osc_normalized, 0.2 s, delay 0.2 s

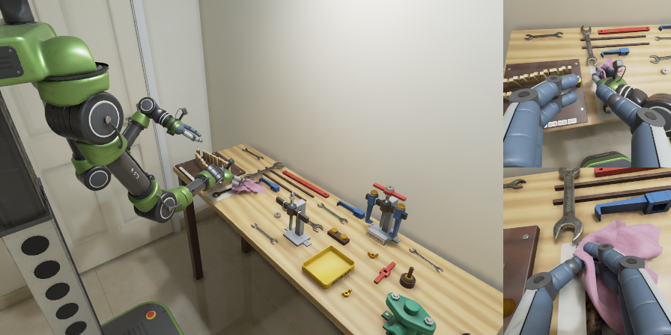R 689 70 880, 81 -3 -58, -3 -100 0, 0, tips 0 -5 146, 12 4 148, -12 3 145. L 536 170 1112, 75 -16 -64, -21 -98 0, 21, tips 0 19 145, 12 -19 147, -12 -19 147. Base. Camera -20 -980 1679, 51 70 -50, 80 -60 -2

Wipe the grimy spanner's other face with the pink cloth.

[0.024, 0.000, -0.039, 0.000, 0.000, 0.000, 1.00, 0.000, 0.000, 0.000, 0.000, 0.000, 0.000, 0.000, 0.000, 0.000, 0.018, 0.002, -0.009, 0.000, 0.000, 0.000, 0.65, 0.000, 0.000, 0.000, 0.000, 0.000, 0.000, 0.000, 0.000, 0.000, 0.006, 0.001, 0.000]
